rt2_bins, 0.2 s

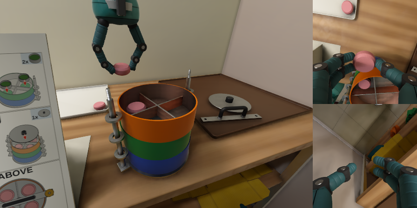R 461 -325 143, -1 -1 -100, 9 100 -1, 30, tips 0 -24 145, 12 23 146, -12 23 147. L 446 247 187, 2 9 -100, 77 -64 -4, 35, tips 0 27 145, 12 -26 146, -12 -26 147. Base. Head 24 30. Camera 190 37 260, 79 36 -50, 41 -91 0

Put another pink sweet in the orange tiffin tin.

0 128 128 128 128 128 128 195 128 128 128 128 128 128 128 128 128 109 95 129 131 134 86 213 128 128 128 128 128 128 128 128 128 128 128 128 128 128
